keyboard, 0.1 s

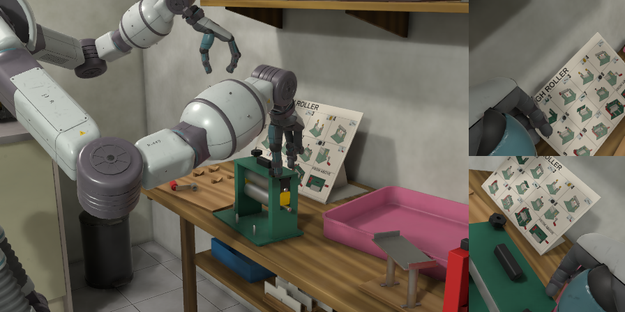R 123 429 1378, -1 100 0, 52 1 86, 33, tips 21 20 154, 22 93 155, 9 55 92. L -52 247 1887, 0 100 0, -97 0 -26, 52, tips 21 -22 153, 30 -94 155, 5 -94 154. Camera 1433, 0 28 96, 100 1 0

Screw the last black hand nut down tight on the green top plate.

R> a2 x1
